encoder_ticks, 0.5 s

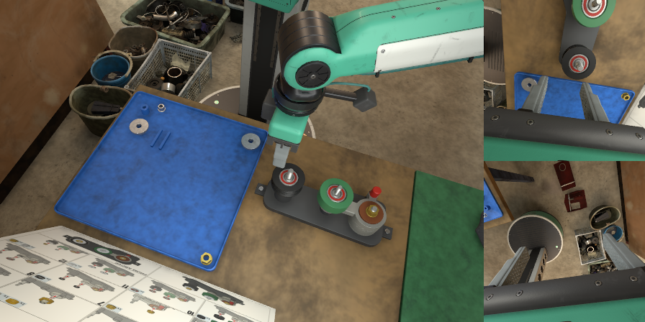R joints 117 76 -84 122 -66 113 -128, 398 -380 1161, 0 0 -100, 0 -100 0, 110. L joints 119 53 -121 122 -79 76 -21, 484 253 981, 0 1 -100, 99 12 0, 49. Torso joints 604. Camera 822 317 1472, -48 -20 -85, -45 89 4
3380,2914,1093,3442,1302,3333,589,110,3403,2656,676,3432,1148,2913,1809,49,604

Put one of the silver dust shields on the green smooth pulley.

3380,2914,1093,3441,1302,3333,589,110,3349,2561,676,3519,1086,2839,2216,49,604
